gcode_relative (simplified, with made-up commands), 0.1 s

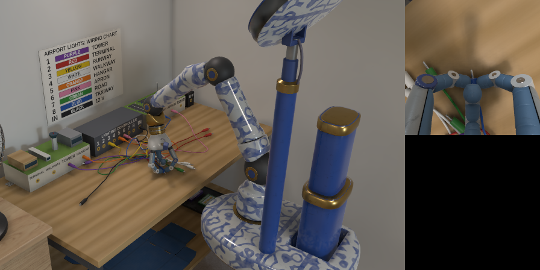R 441 29 5, -29 13 -95, 87 45 -21, 15, tips 0 -11 134, 12 9 133, 18 -10 95. Base. Camera -513 1217 960, 49 -74 -46, -82 -57 4

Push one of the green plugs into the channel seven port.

G91 G1 X-1.1 Y0.1 Z-0.3 A0.0 B0.1 C0.1 S0.6
